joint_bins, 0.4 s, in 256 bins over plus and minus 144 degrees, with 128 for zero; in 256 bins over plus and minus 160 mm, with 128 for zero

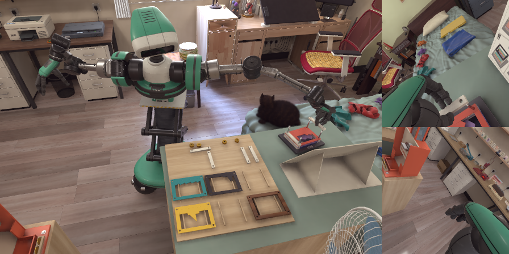R joints 132 102 -71 128 -100 115 -126, 327 -449 309, 0 0 -100, 76 -65 0, 96, tips 15 -12 123, 21 106 124, 4 106 125, -13 107 122, -28 104 102. L joints 13 103 -27 44 82 -70 74, 244 876 118, 1 -1 -100, 45 -90 1, 12, tips 14 -34 124, 23 -61 125, 6 -61 125, -10 -42 56, -22 -42 51. Torso joints 191. Base. Camera 1248 294 925, -75 -7 -66, -9 100 0

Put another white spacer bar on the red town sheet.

128 128 128 128 128 128 128 255 128 128 128 128 128 128 128 128 128 128 128 128 128 128 128 129 128 126 129 128 129 129 0 128 128 128 128 128 128 128 128 128 128 128 128 128 128 128 128 128 128 128
